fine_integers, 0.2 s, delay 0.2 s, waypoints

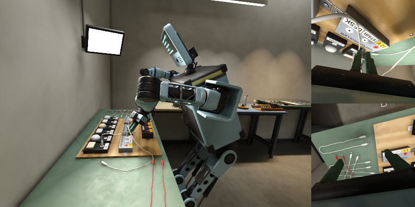R 354 -507 219, 0 0 -100, 0 100 0, 110. L 474 78 86, 56 31 -77, -49 87 0, 10. Base. Camera 454 924 443, -15 -97 -21, -99 14 5
35393,-50653,21880,-21,31414,3,11000,47424,7768,8565,-6175,23786,2194,1032,0,0,0

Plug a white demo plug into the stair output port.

35323,-50667,21909,-14,31416,-11,11000,47617,7788,8185,-6269,23861,2211,0,-18,-2,0
